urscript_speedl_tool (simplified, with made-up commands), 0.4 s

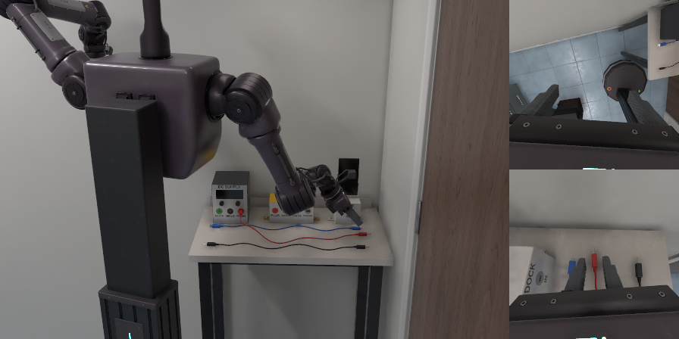R 327 813 1667, 64 76 3, 6 -1 -100, 26. L -512 421 1790, 0 100 0, 94 0 -35, 110. Base. Camera 874, -1 35 94, 100 1 0

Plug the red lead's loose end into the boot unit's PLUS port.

right: speedl(in_tool([-0.037, -0.002, 0.075, -0.04, 0.00, 0.06]), a=5)
right: rq_move(195)
left: speedl(in_tool([0.000, 0.000, 0.000, 0.00, 0.00, 0.00]), a=5)
left: rq_move(0)
set_base([0.000, 0.000, 0.000])
